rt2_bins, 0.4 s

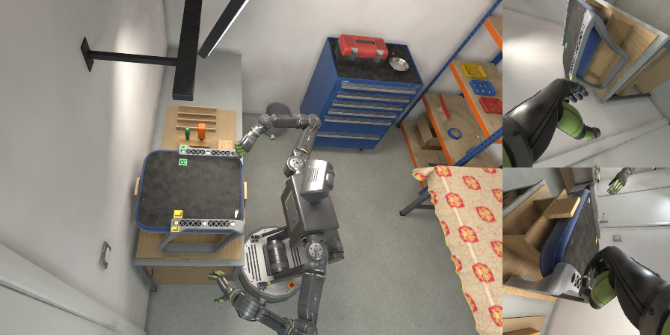R 313 -387 1087, 67 -17 -72, 30 95 6, 0, tips 17 34 107, 19 55 108, 7 44 66, -10 42 59, -22 41 53. L 487 304 1105, 58 0 -81, 2 100 1, 73, tips 15 -3 125, 21 -91 126, 4 -91 125, -13 -91 122, -27 -92 108. Base. Camera 567 560 2486, -19 -50 -84, -98 15 13

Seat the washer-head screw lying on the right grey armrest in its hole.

0 132 128 133 148 148 91 255 128 128 128 128 128 128 128 128 128 128 128 128 128 128 128 128 128 128 128 128 128 61 128 128 128 128 128 128 128 128 128 128 128 128 128 128 128 128 128 128
